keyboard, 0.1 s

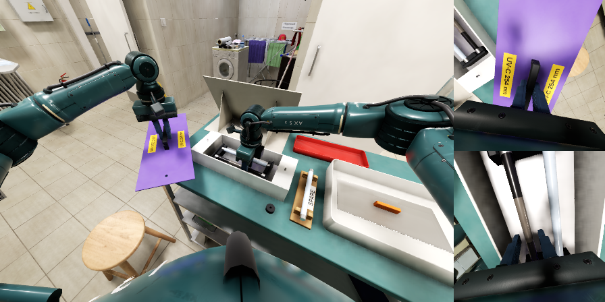R 75 425 378, 0 100 -1, 50 0 87, 35. L -208 304 417, 0 100 1, -96 0 -26, 14. Base. Camera 467, 0 67 74, 100 0 0

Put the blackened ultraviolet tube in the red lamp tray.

R> x22 L> x14
